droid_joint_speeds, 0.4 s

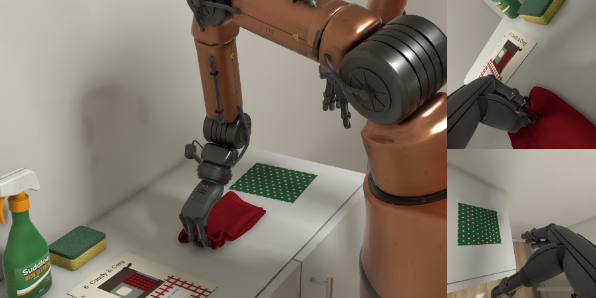R joints -59 60 -32 115 62 -13 -24, 455 67 200, 0 0 -100, 100 0 0, 81, tips 13 -10 103, 18 89 104, 3 90 105, -11 90 102. L joints 25 64 -2 99 108 -48 -6, 367 368 14, 8 -9 -99, 66 -74 12, 2, tips 12 -26 105, 20 -40 105, 4 -41 106, -11 -38 102. Torso joints 243. Camera -807 615 726, 89 -22 -40, -25 -97 0

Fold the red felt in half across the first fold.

[0.01, -0.01, 0.01, 0.01, -0.01, -0.01, 0.00, 0.00, 0.000, 0.000, 0.000, 0.000, 0.000, 0.000, 0.000, 0.000, 0.000, 0.000, 0.000, 0.000, -0.21, -0.03, 0.02, -0.06, 0.20, -0.45, -0.04, 1.00, 0.000, 0.000, 0.000, 0.000, 0.000, 0.000, 0.000, 0.000, 0.000, 0.000, 0.000, 0.000, 0.000]
